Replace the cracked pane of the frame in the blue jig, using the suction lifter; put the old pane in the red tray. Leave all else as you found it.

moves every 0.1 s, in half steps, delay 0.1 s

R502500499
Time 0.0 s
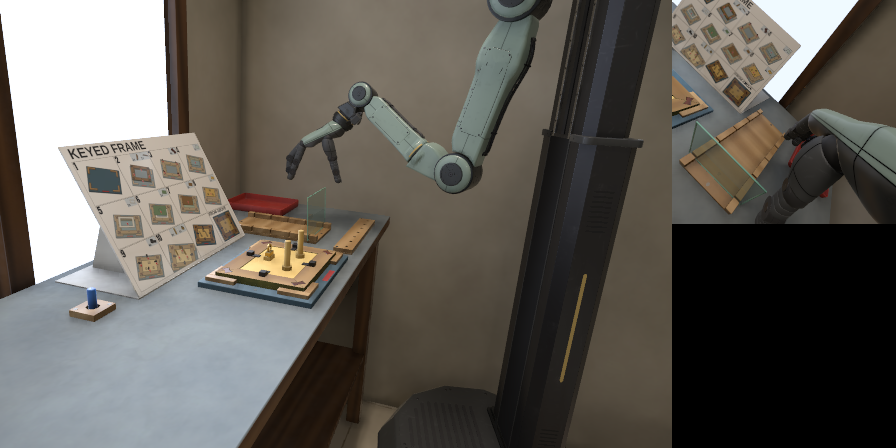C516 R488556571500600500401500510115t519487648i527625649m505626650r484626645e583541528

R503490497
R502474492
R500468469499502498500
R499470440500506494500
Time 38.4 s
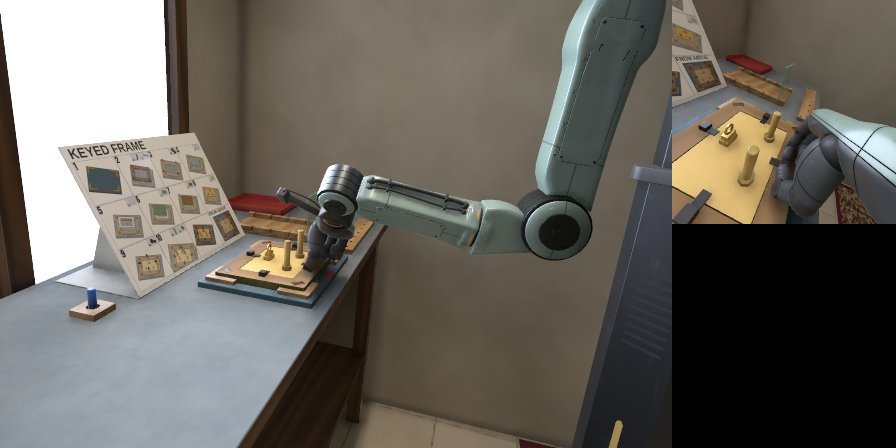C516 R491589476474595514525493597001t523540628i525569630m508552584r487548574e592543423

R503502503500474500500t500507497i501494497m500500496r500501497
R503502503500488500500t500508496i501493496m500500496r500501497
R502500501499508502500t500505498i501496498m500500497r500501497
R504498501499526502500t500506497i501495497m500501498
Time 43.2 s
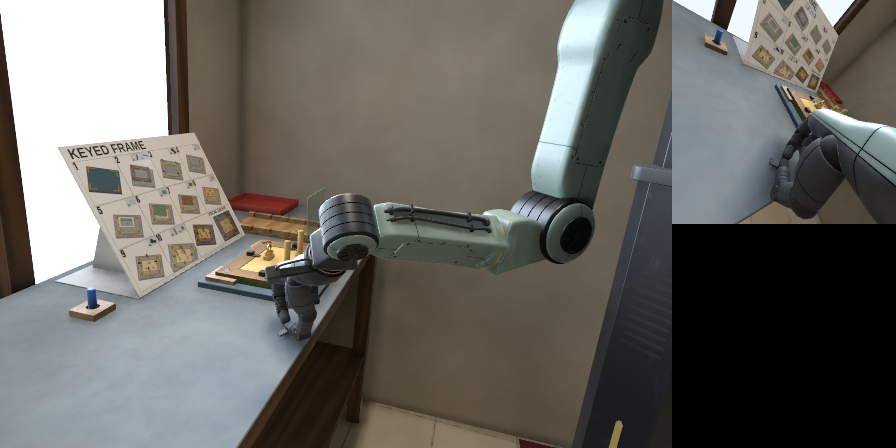C516 R484594418499600509455492589010t522535628i524574631m508554577r486551568e588543419

Rt500497500m500498509r501497509
Rt500501500m500500507r500499507
R502494501t500502500m500500505r500500505
R502484501m500500504r500500503
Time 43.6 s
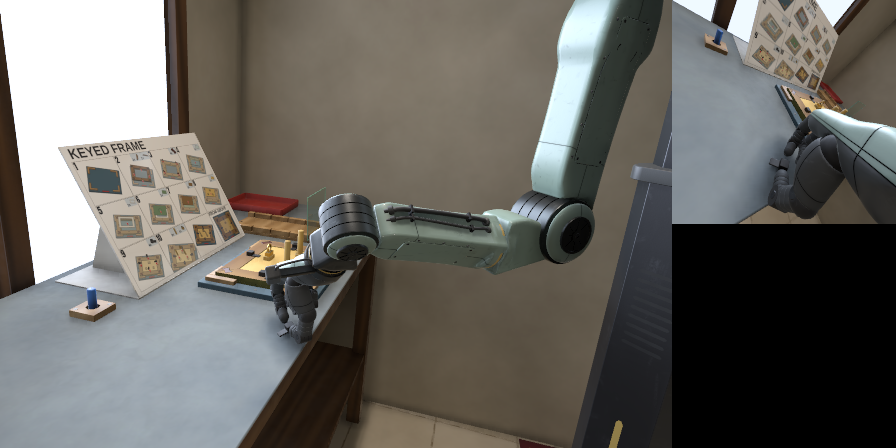C516 R484593418499600509455492589014t522533629i523579631m508552587r487549578e588543419

R502470501
R501454502r500500501
R503432503
R502414509500498500500
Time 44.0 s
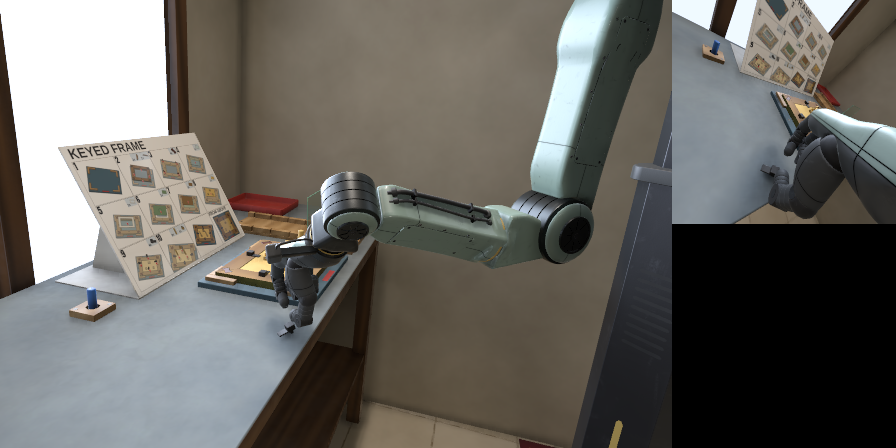C516 R484585418499600509455492589013t522534629i523579631m508552589r487548579e588543419

R500420539500490500500
R499440572500482500500
R500470595498478499500
R500492608498476499500
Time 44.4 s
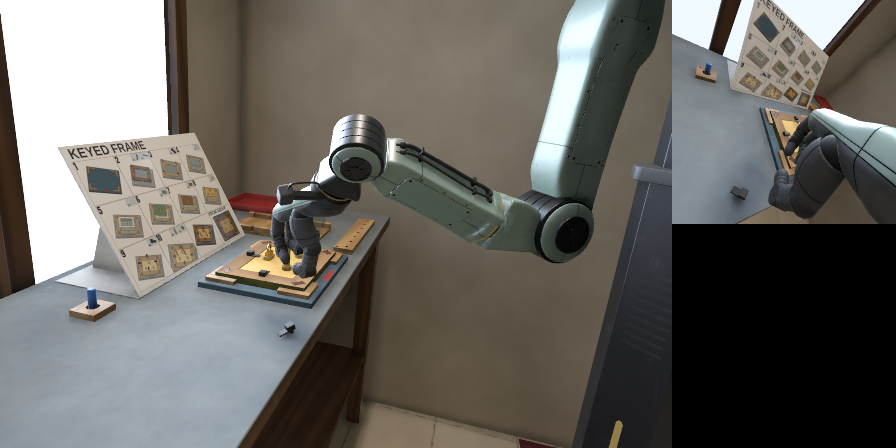C516 R483569431498600508444493583013t522534629i523579631m508552589r487548580e590543421

R499502612499476502500
R498504609501476502500
R499502605501476502500
R499502603499476502500
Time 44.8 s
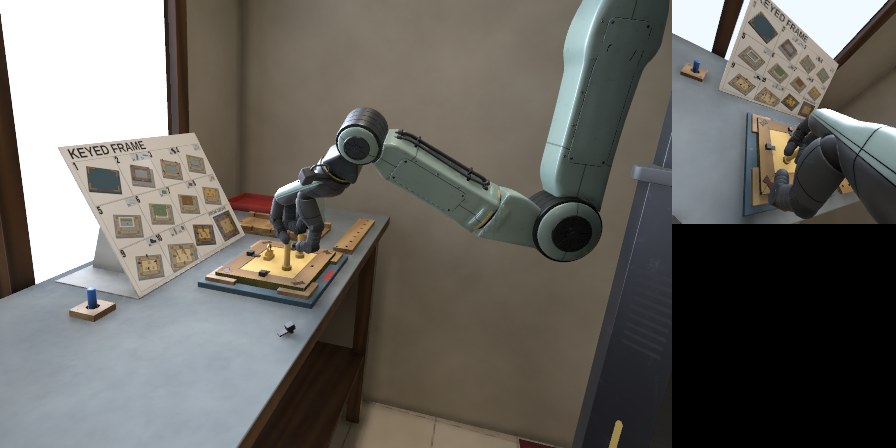C516 R482569454497600506430494571013t522534629i523579631m508552589r487548580e593543422

R499504605499476502500
R498504609499476502500
R499504612499476502500
R499504612499474502500
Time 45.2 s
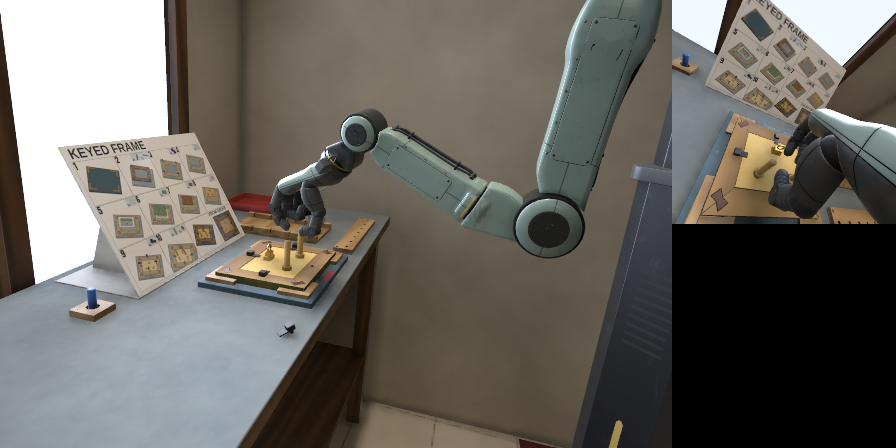C516 R481569474496600504419494558013t522534629i523579631m508552589r487548580e590543425

R499504612499474502500
R499506614499476502500
R500528595499480502500
R500558568501484502500
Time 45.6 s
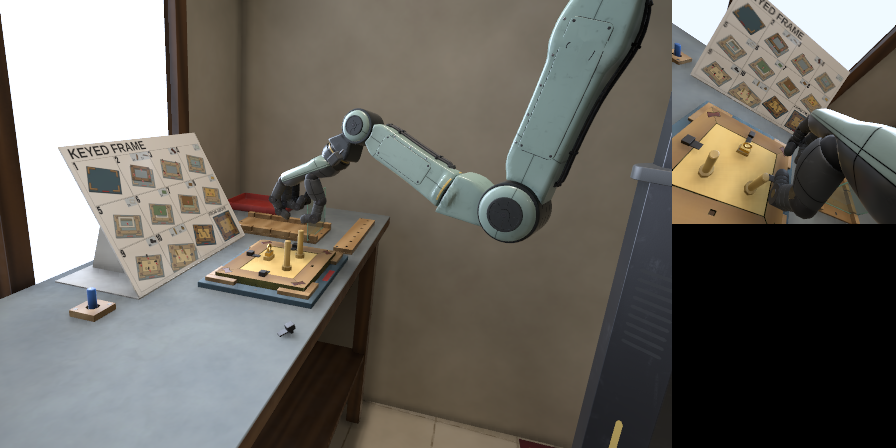C516 R479572500494600502408494540013t522534629i523579631m508552589r487548580e579540438

R502564538502492501500
R503548511502498501500
R502528499
R502516494
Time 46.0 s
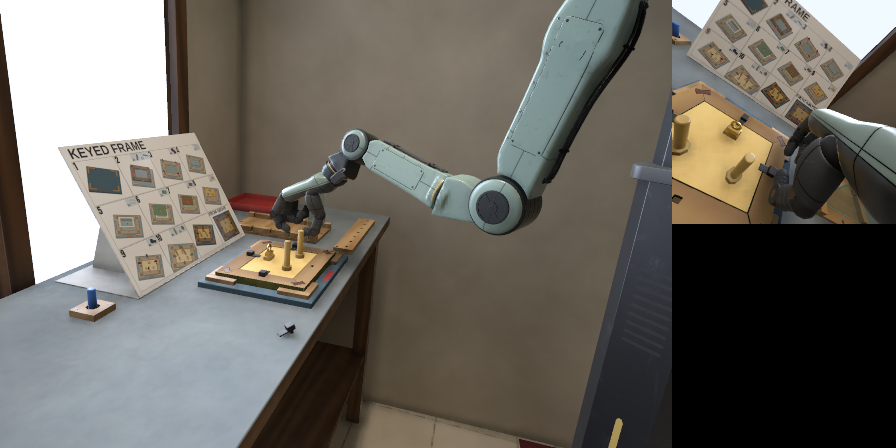C516 R479582505493600502407493536013t522534629i523579631m508552589r487548580e579540440

hold
R502504494
hold
hold
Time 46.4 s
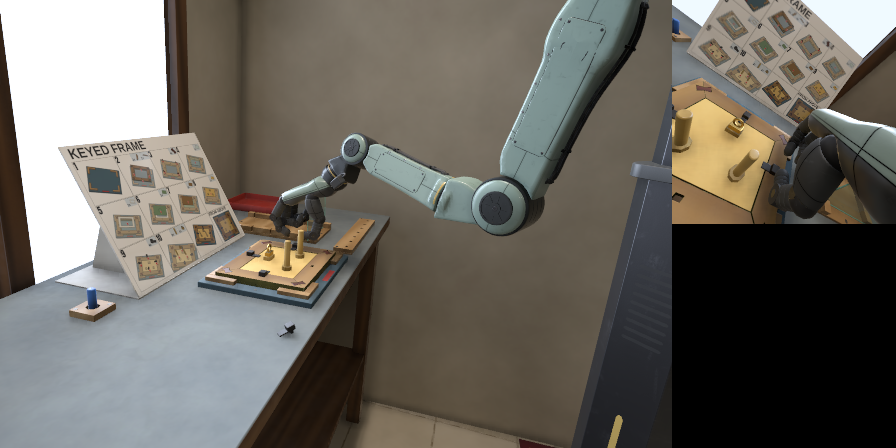C516 R479583505493600502407493536013t522534629i523579631m508552589r487548580e579540439

hold
hold
R501500496
R500498494
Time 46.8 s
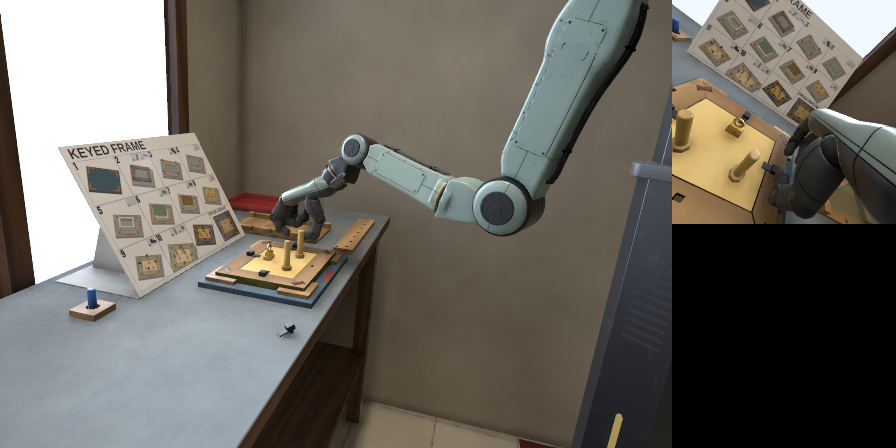C516 R479583505493600502407493536013t522534629i523579631m508552589r487548580e579540439

hold
hold
hold
hold
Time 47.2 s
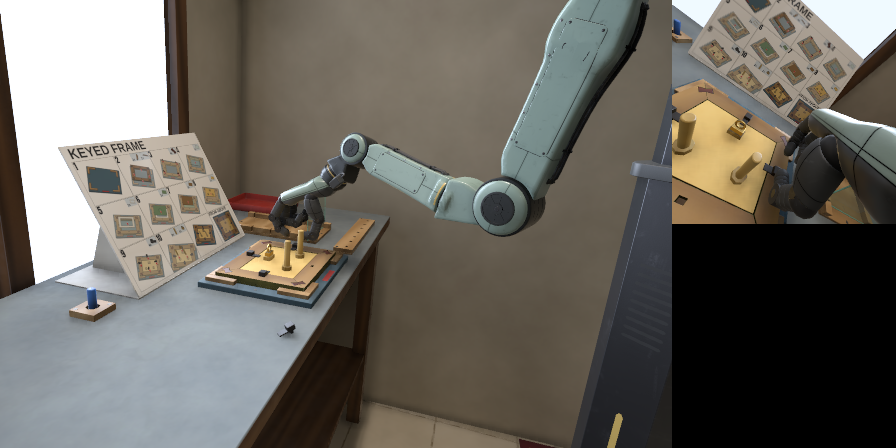C516 R479583504494600503407493536013t522534629i523579631m508552589r487548580e579540438

hold
hold
hold
hold
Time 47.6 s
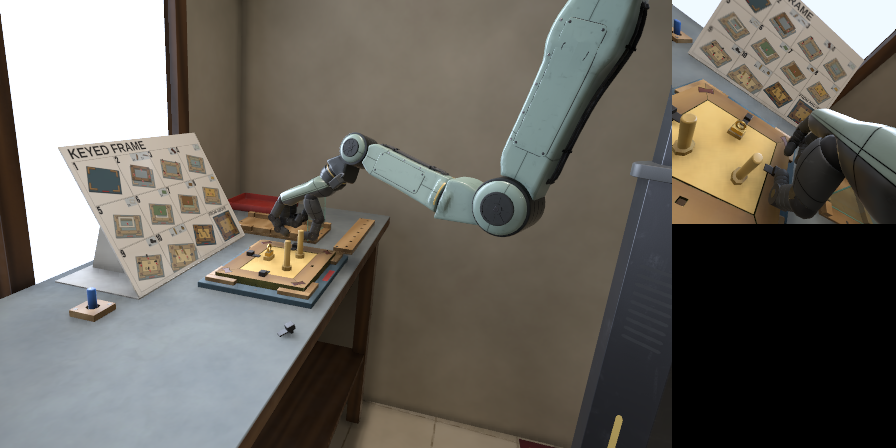C516 R479583504494600503407493536013t522534629i523579631m508552589r487548580e579540439

hold
hold
hold
hold
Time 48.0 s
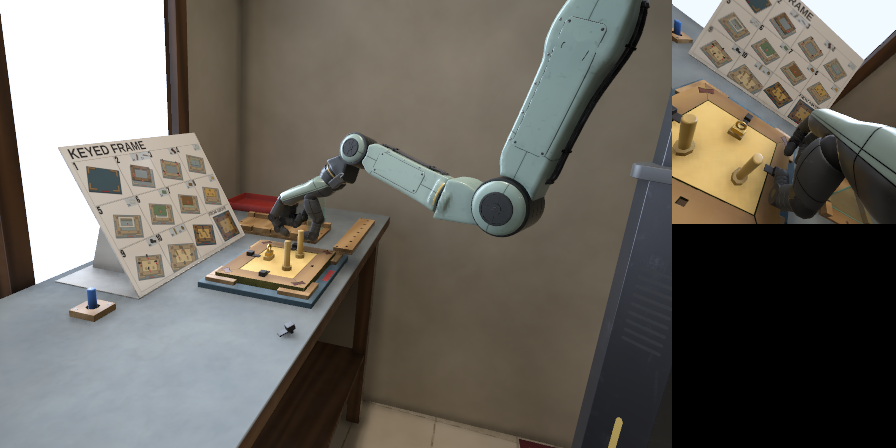C516 R479583504494600503407493536013t522534629i523579631m508552589r487548580e579540439

hold
hold
hold
hold
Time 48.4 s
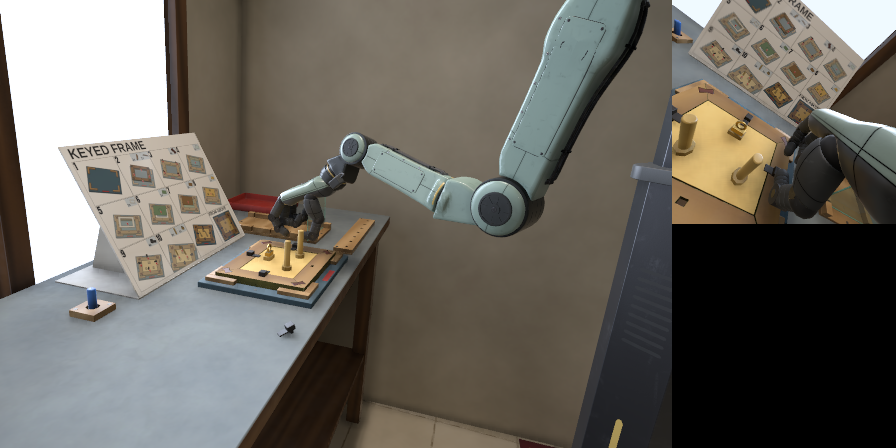C516 R479583504493600503407493536013t522534629i523579631m508552589r487548580e579540439

hold
hold
hold
R504502501
hold
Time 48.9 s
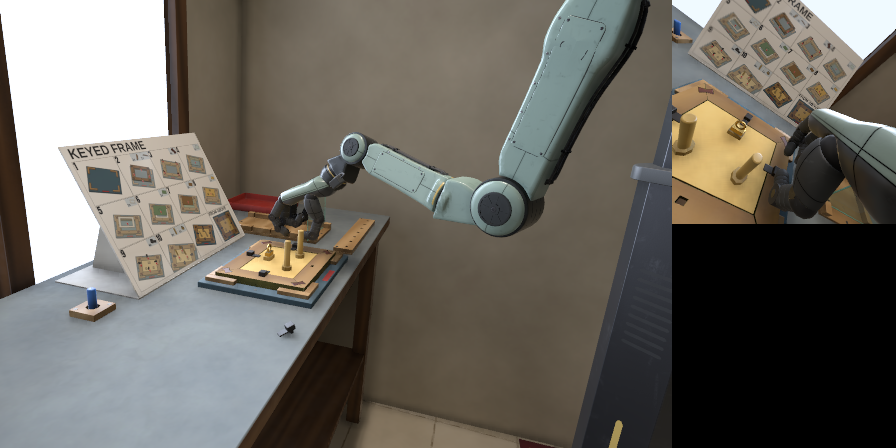C516 R479583504493600503407493536013t522534629i523579631m508552589r487548580e579540439

hold
hold
hold
hold
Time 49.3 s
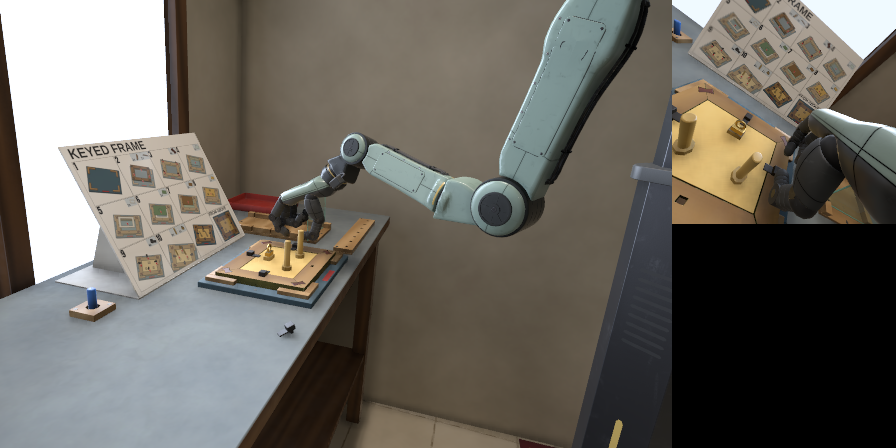C516 R479583504493600503407493536013t522534629i523579631m508552589r487548580e579540439

R504516501
R506530502
R508528502
R506520502
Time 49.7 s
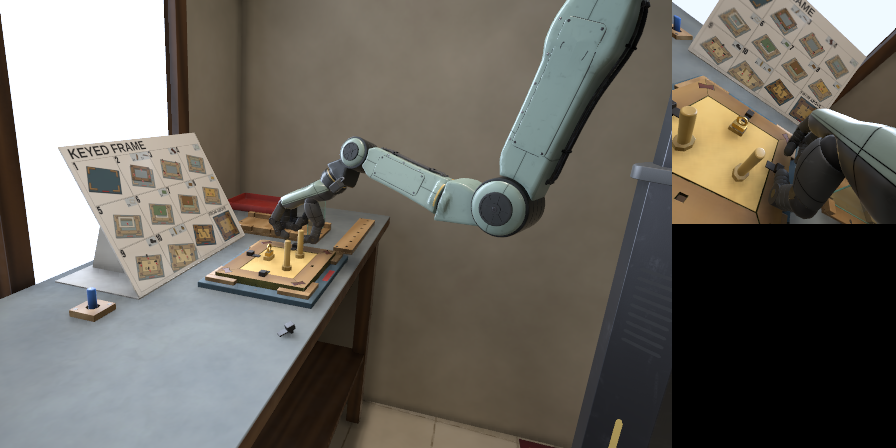C516 R479586504494600502407493536013t522534629i523579631m508552589r487548580e579540439

R504512499
R502508499
hold
hold
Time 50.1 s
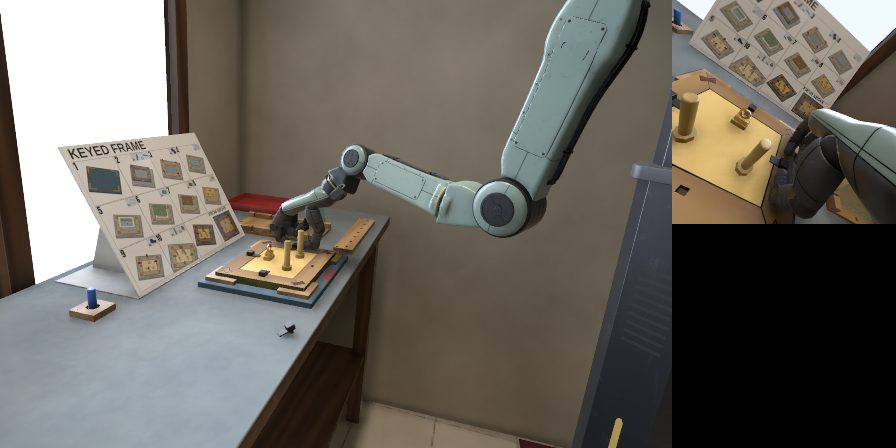C516 R480589505493600502407493536013t522534629i523579631m508552589r487548580e579540439

hold
hold
hold
hold
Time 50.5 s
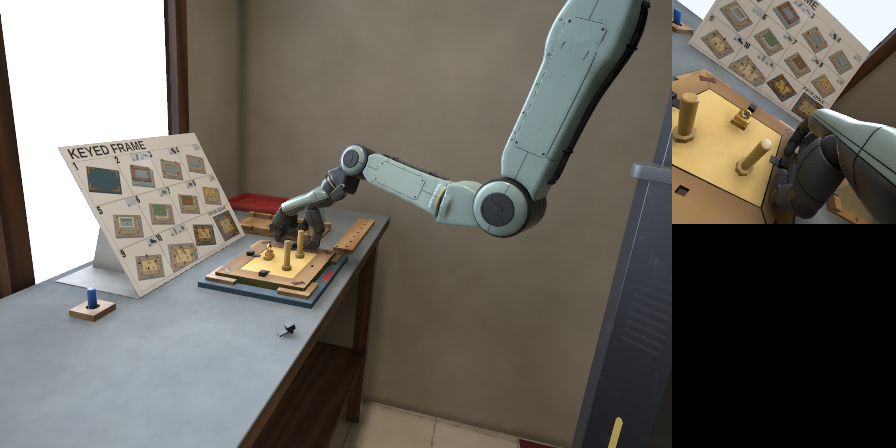C516 R480589505493600502407493536013t522534629i523579631m508552589r487548580e579540439

hold
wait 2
Rt500501500i500498500
Rt500504500i500495500
hold
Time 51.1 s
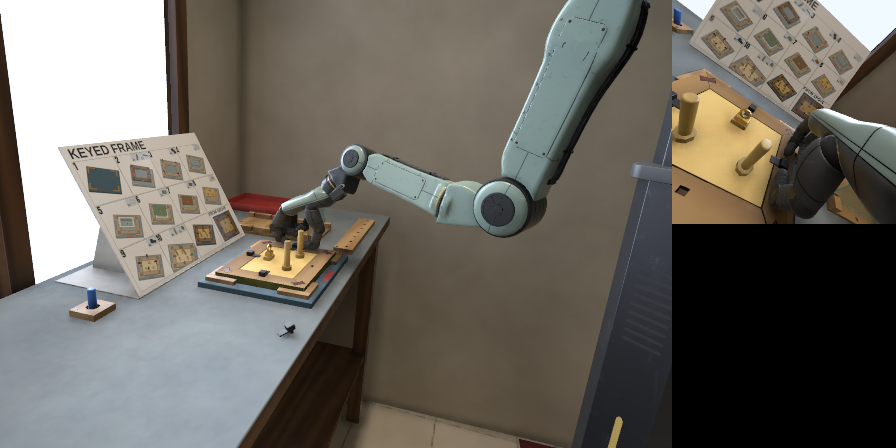C516 R480589504494600502407493536012t522534628i523578631m508552589r487548580e579540438

Rt500504500i501495500
Ri501495500
Ri501495500
Rt500502500i500495500
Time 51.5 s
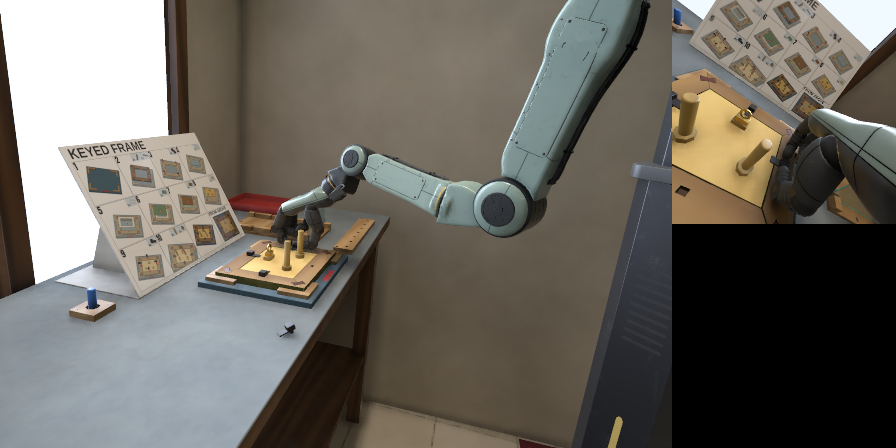C516 R479589504494600502407493536004t522539628i524571631m508552589r487548580e580540438

Rt500498500i500495500
Rt500500499i500498499
Rt501506497i501494496m500500497r500500497
Rt501512495i502491494m500500496r500500496
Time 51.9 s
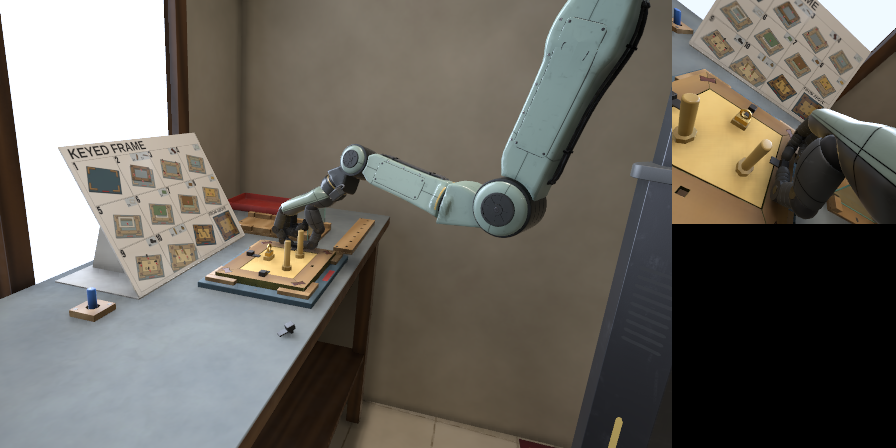C516 R479589504494600503407493536003t522538628i524568631m508552589r487548580e579540438

Rt501512495i502490494m500500496
Rt501513495i502488494m500500496r500500497
R506500502498514499500m500500496r500500497
R506500502498530499500m500500496r500500497
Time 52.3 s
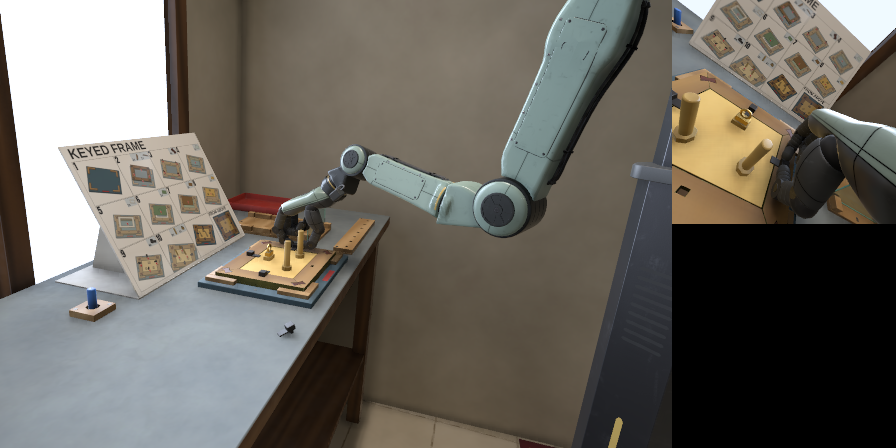C516 R480589504494600502408493537001t522540628i524568631m508552583r487549575e580540438

R504500501500536500500m500500496r500501497
R504500501502536501500i503487493m500500496r500501497
R506500502502526501500
R506502502500514500500t503513494m500501497r500501497
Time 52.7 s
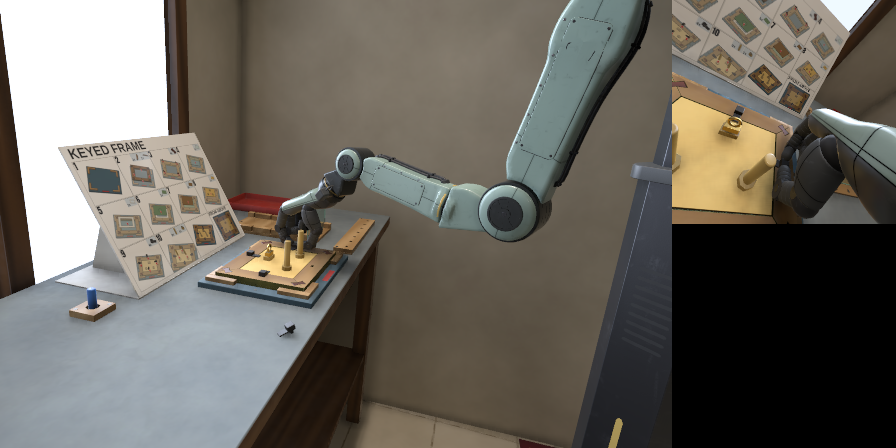C516 R480589504494600504421493561001t521540628i527568631m508552578r487550570e581541435

R504500501500494500500
R504498501500474500500
R503496503500464500500m500501499r500501499
R503496505498464501500
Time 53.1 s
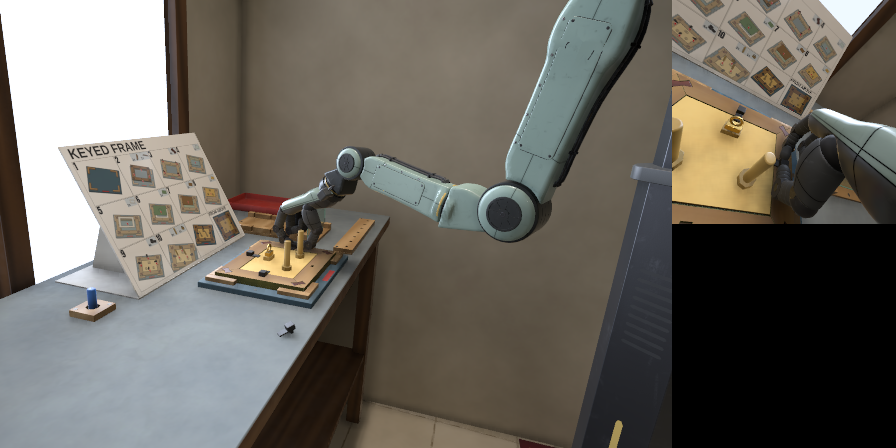C516 R480588504494600504413493549001t522540628i528567631m508554576r487551568e581541437

R503494505498474501500
R504492501500484500500
R504494501500492500500
R502498499
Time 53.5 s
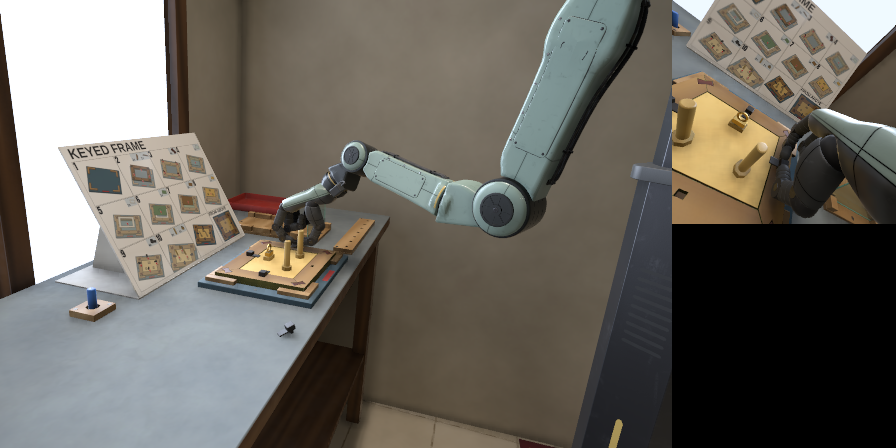C516 R480587505493600503407493536001t522540628i528567631m508554575r487551568e580540439

hold
hold
hold
R502488499
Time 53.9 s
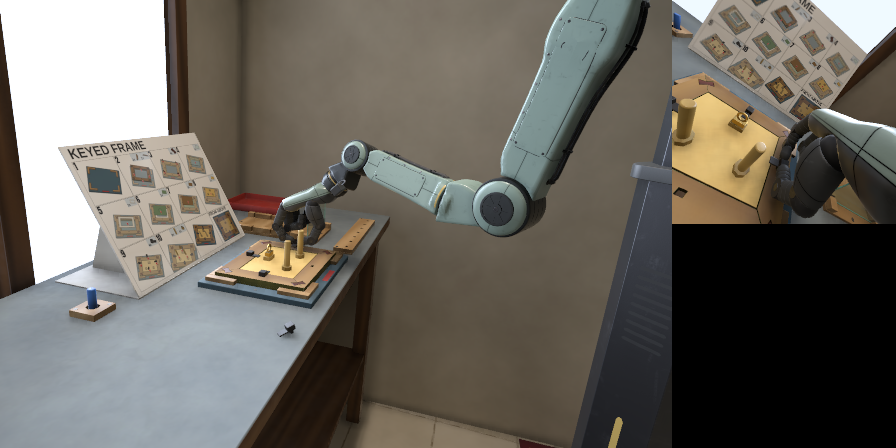C516 R480587505493600502407493536001t522540628i528567631m508554575r487551568e579540439

R502474499
R501454496
R501438490
R498434462504500499500t503513494
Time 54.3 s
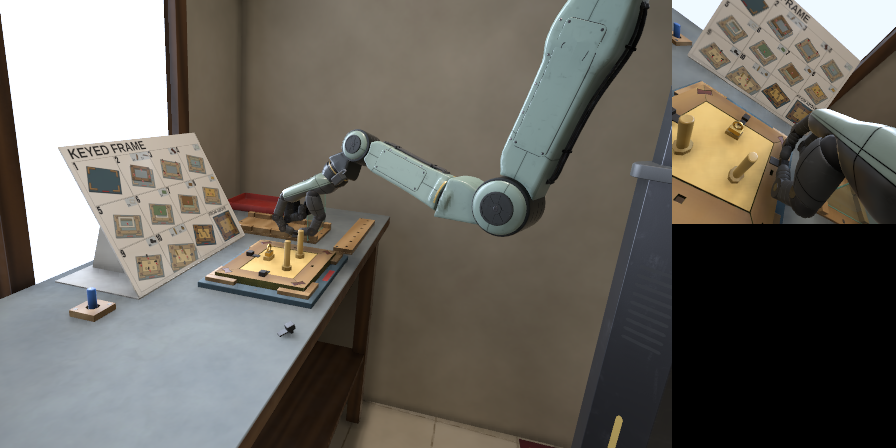C516 R480579504493600502407493536001t522540628i528567631m508554575r487551568e579540439

R494442430509500498500
R490468404513502497500
R486490389513502497500
R485502384513502497500
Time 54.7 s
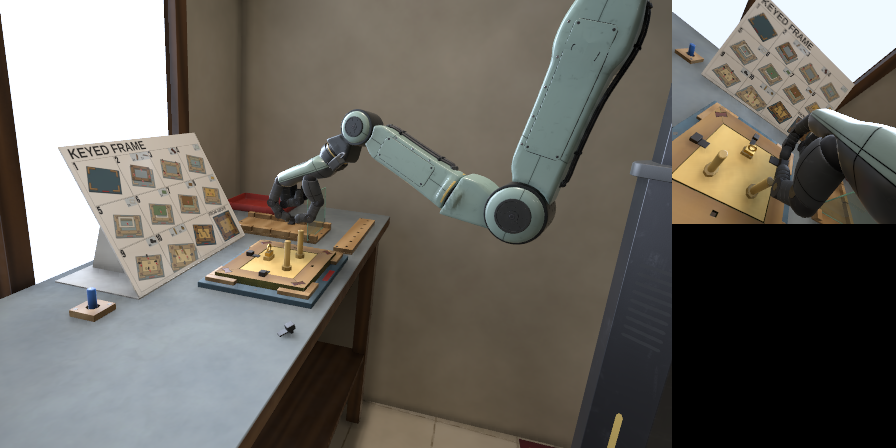C516 R477569486494599511407491537001t523540628i528567631m508554575r487551568e583542430

R487502387515502498500
R488502389515502500500
R489502392513502499500
R490502396511502497500
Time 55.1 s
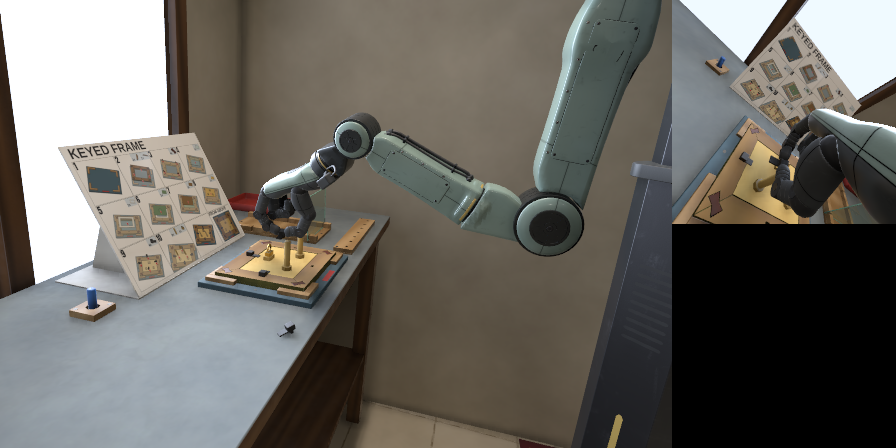C516 R474569461496597523408487537001t523540628i528567631m508554575r487551568e590543423

R491504400511502499500
R493520409511500499500
R496540420511500499500
R501566449
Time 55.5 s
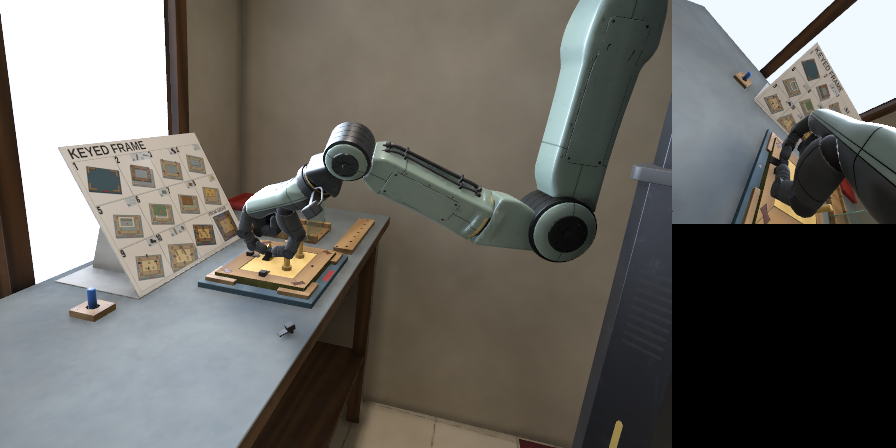C516 R471573440498594533408485537001t523540628i528567631m508554575r487551568e591543421

R504590476500500500500
R502590494
R501568498
R502542501
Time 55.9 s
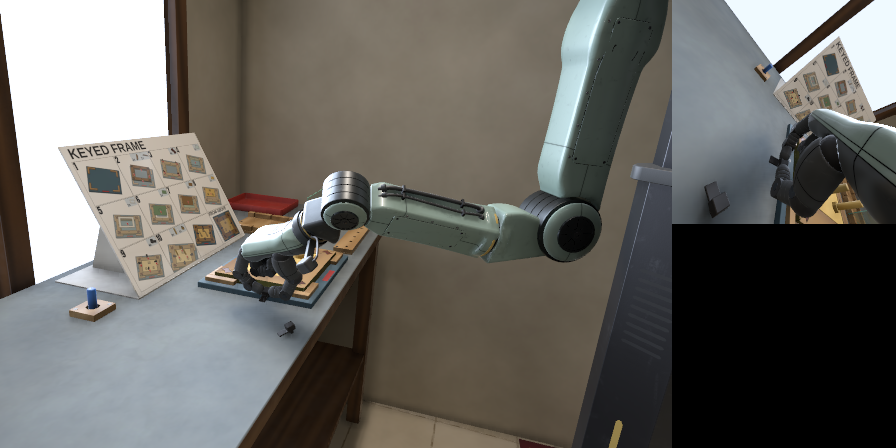C516 R471590437498594533408485537001t523540628i528567631m508554575r487551568e593543421

R503524503
R505512503
R503508503t504513494i500487492
hold
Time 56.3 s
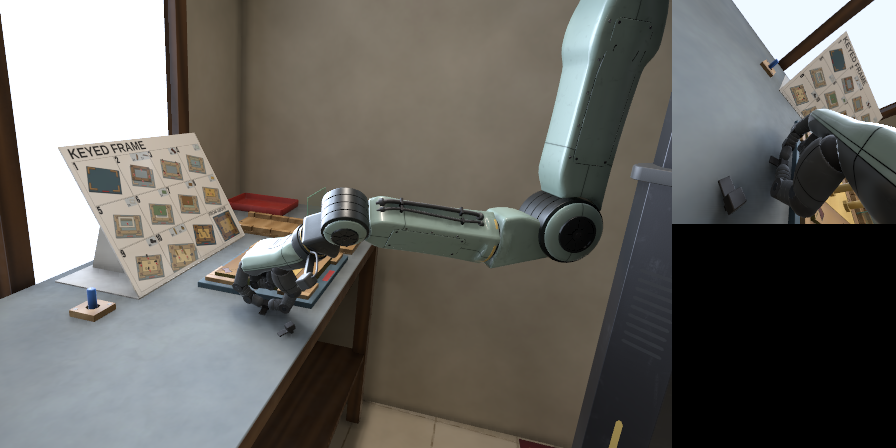C516 R471594437498594533408485537001t524540628i528567631m508554575r487551568e593543421

R502502501
hold
hold
hold
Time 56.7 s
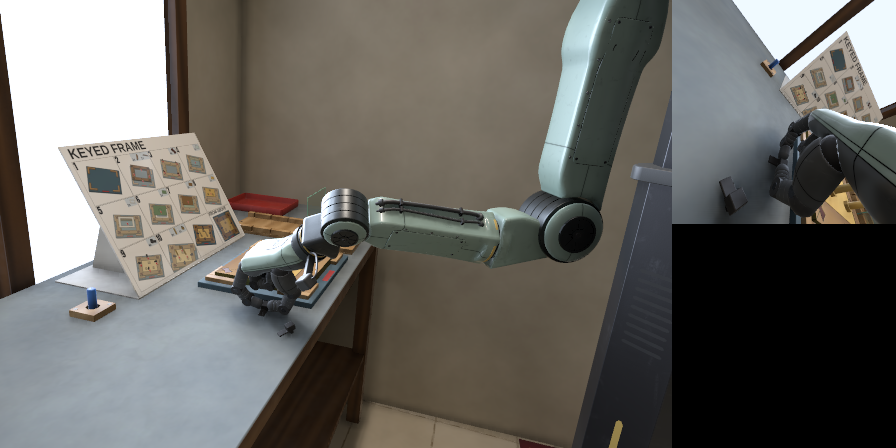C516 R471594437498594533408485537001t524540628i530567631m508554575r487551568e593543421

hold
R503502503
R505504505
hold
R503504505
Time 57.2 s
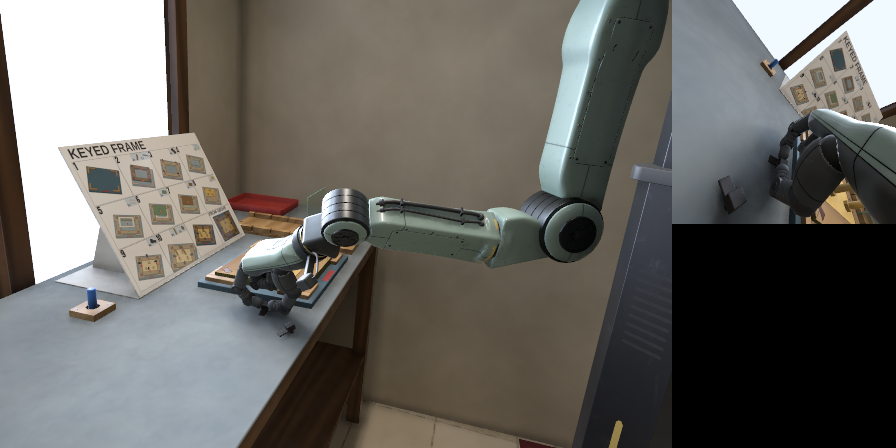C516 R471594437498594533408485537001t525540628i530567631m508554575r487551568e593543421

hold
hold
Rt503511496
Rt501504498i498495497
Rt500499500i500501500
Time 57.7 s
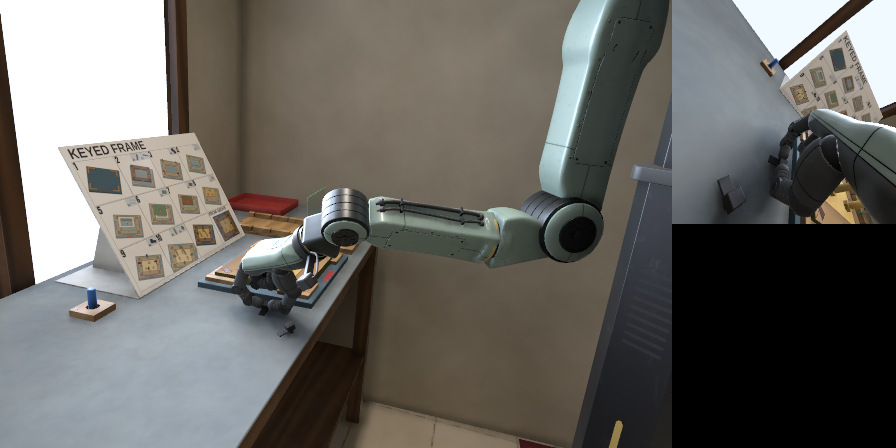C516 R471594437498594533408485537002t525540628i530567631m508554575r487551568e593543421

hold
Rt500499500i501501500
Rt500499500
Rt500497500i500504500m500499503r500499503
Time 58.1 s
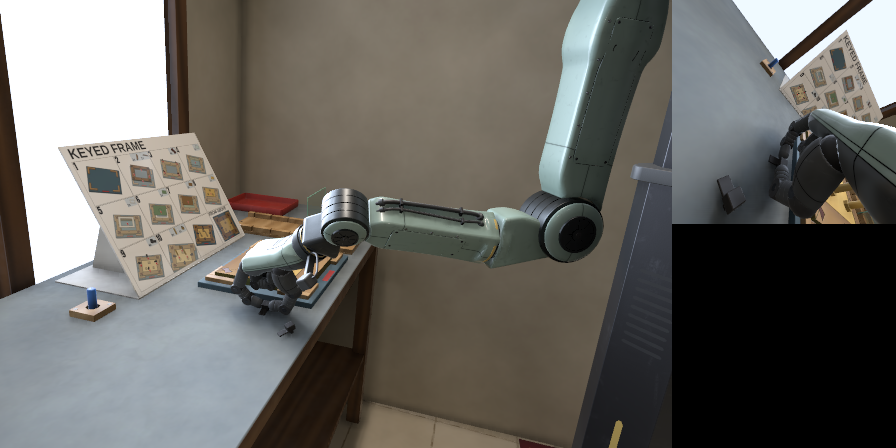C516 R471594437498594533408485537004t524538628i530569631m508554575r487551568e593543421

Rt499493501i498509500m500499506r500498505
Rt498493500i495511499m500498508r500499506
Rt498497500i496507500m500499508r500499507
Rt499501500i497502500m500500507r500499506
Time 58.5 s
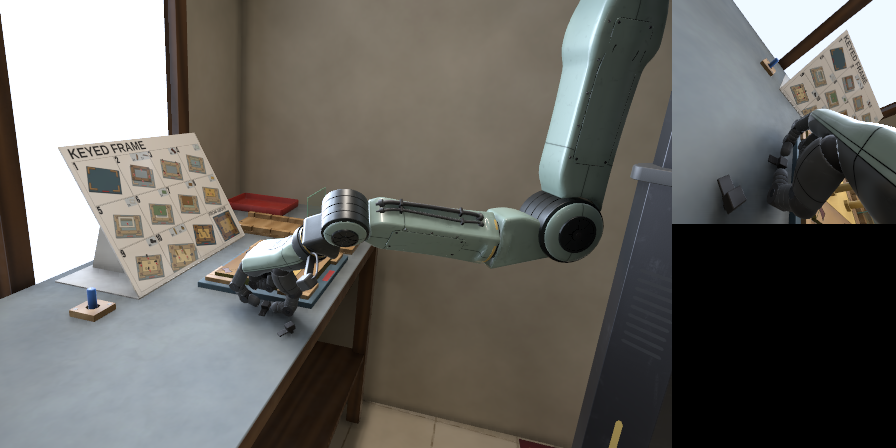C516 R471594437498594533408485537014t523532629i528577631m508553581r487550573e593543421

R502494501t500503500i498500500m500501505r500499504
R504486501t500502500i498499500r500500502
R503472505
R501462511m500500501r500500501
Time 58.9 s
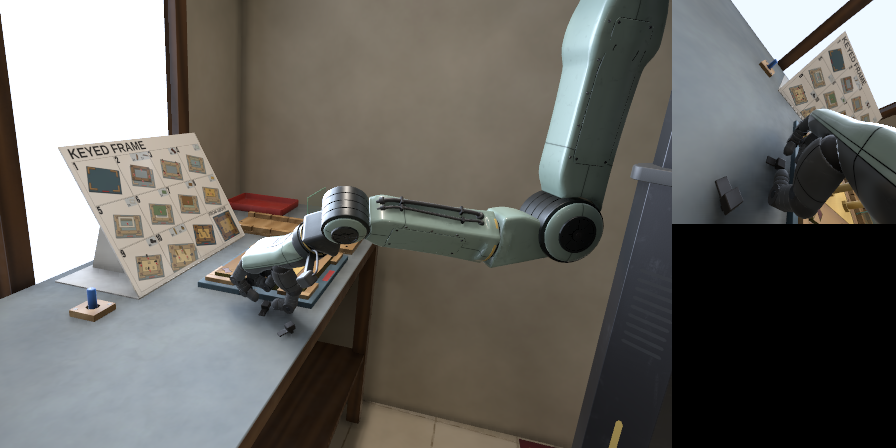C516 R471591437498594533408485537014t522533629i524579631m508553589r487549579e593543422

R495454536492498500500
R490454568484498500500
R487470590480496499500
R486490593478496498500
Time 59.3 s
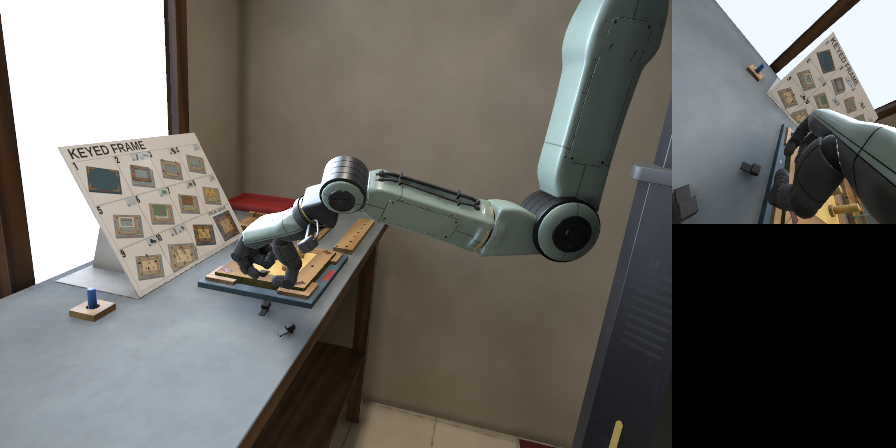C516 R470583444498596527408487537013t522534629i523579631m508553590r487549580e591543422

R491504572484498500500
R495506544489498501500
R499506520
R501506511
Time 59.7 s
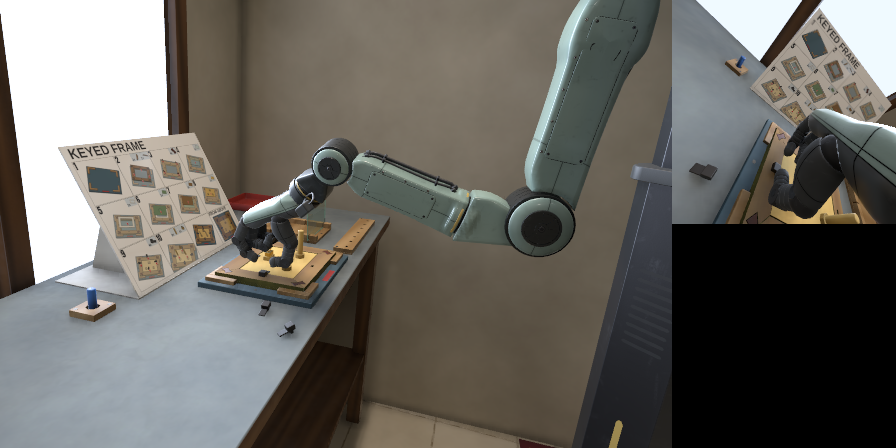C516 R467582460498599514407493536013t522534629i523579631m508553590r487549580e585542425

R503506505500500500500
hold
R504502501
hold
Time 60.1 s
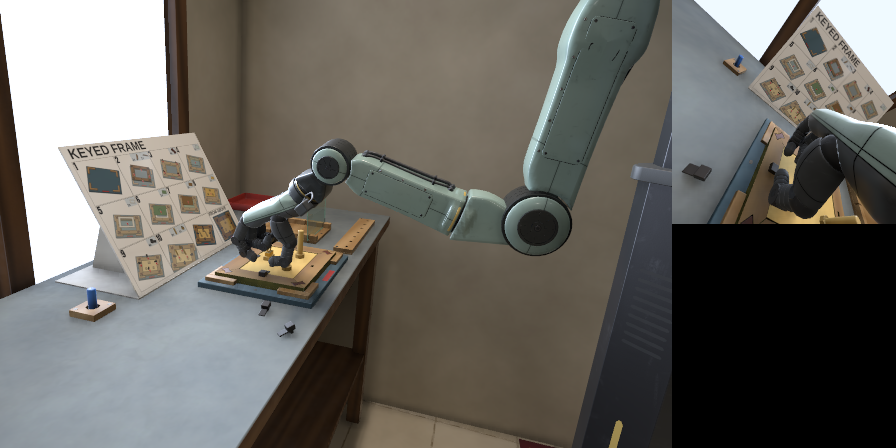C516 R467582460498599513407493535013t522534629i523579631m508553590r487549580e584542425

hold
hold
R503518503
R503532503500502500500
R504530501
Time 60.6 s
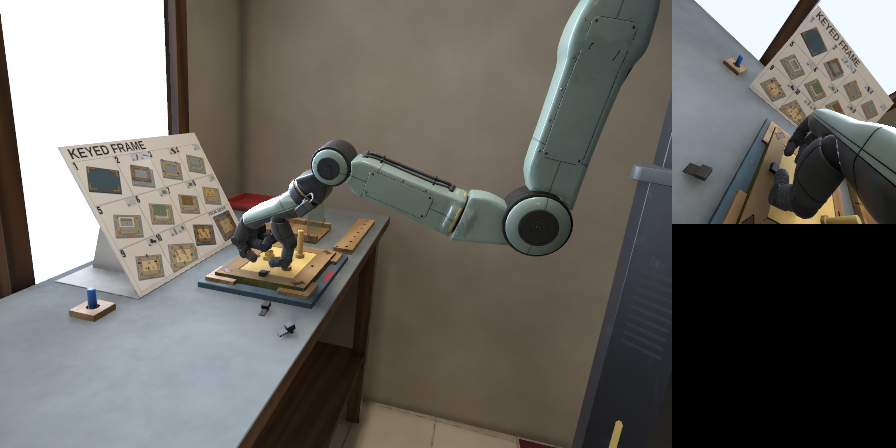C516 R467585460498599514407493536013t522534629i523579631m508553590r487549580e585542425

R504520501
R503512503
R503508503
hold
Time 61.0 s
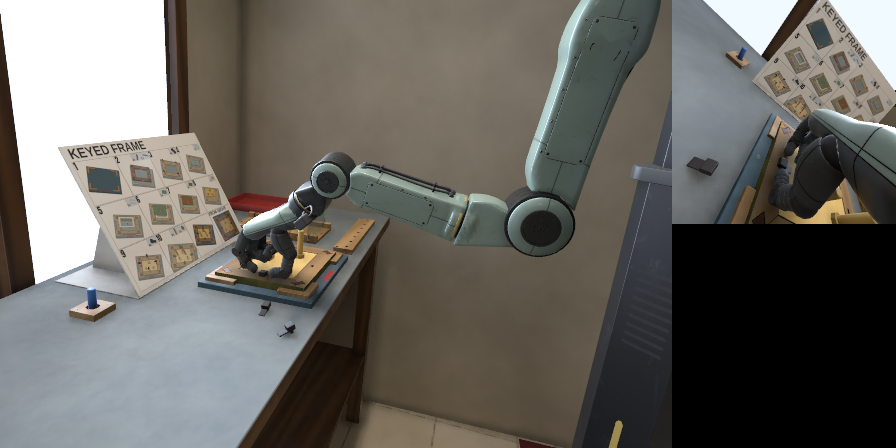C516 R467588460498599514407493536013t522534629i523579631m508553590r487549580e586542425

hold
Rt500501500i500498500
Rt500504500i501495500
Ri501495500
Rt500503500i501495500
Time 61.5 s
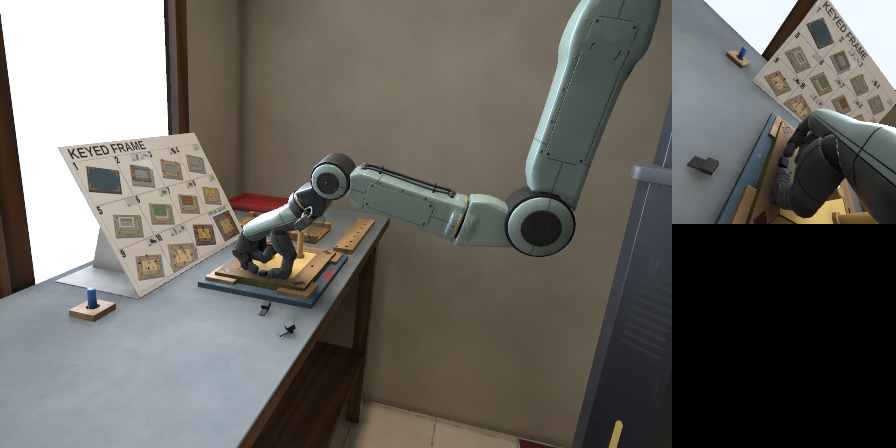C516 R467589460498599514407493536009t522536629i524576631m508553590r487549580e586542425

Rt500502500i500495500
Rt500502500i500495500
Rt500502500i500499500
Rt500502500i500501500
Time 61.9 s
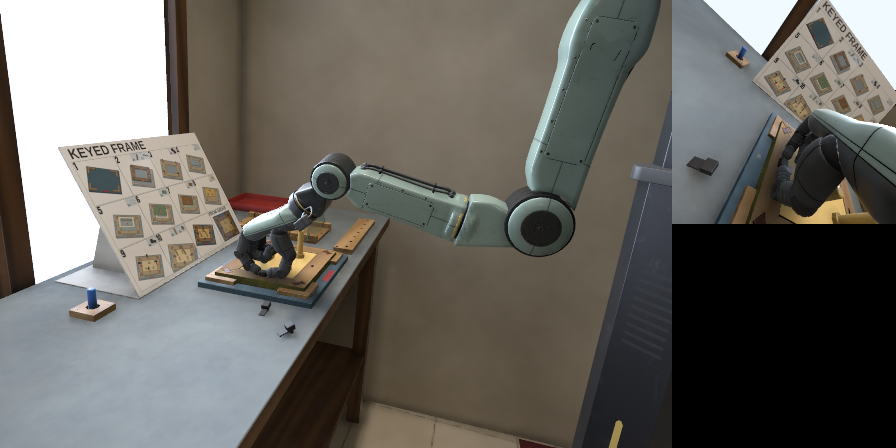C516 R467589460498599514407493536003t523540629i524571631m508553590r487549580e586542425

Rt500499500i500499500
Rt500503498i501493497m500500498r500500498
Rt501509496i502489495m500499496r500500496
Rt501512494i502487493
R504502501500502500500m500500496r500500496
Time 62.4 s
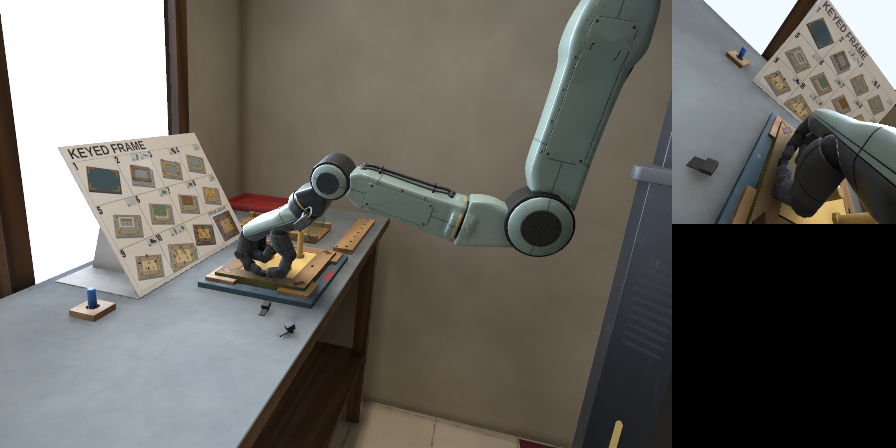C516 R467589460498599514407493536001t523541628i524569630m508552587r487549577e586542425

R504502501500516500500t501512495i502487494m500500496r500500497
R503502503500530500500m500500496r500500497
R504502501500538500500m500500496r500501497
R504502501500536500500i503487492m500500496r500501497
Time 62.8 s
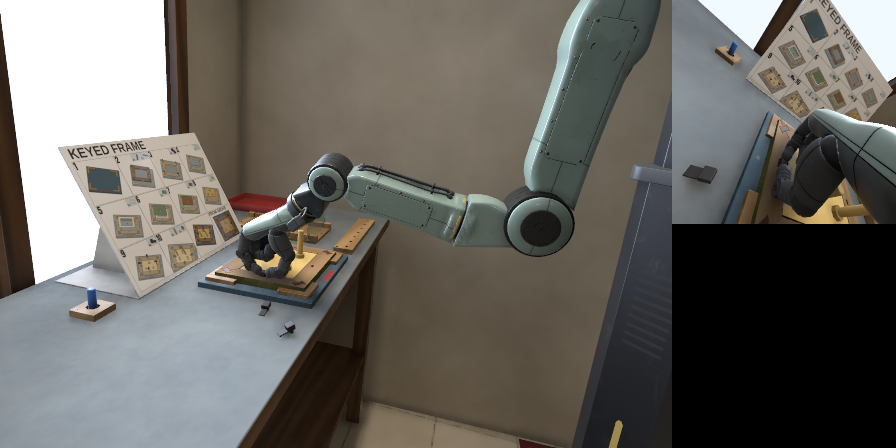C516 R467589460499599514412493547001t522541628i524569631m508552582r487549573e585542425

R506502502500526500500
Rm500501497r500501497
R504502501501490498500
R502500501501472498500
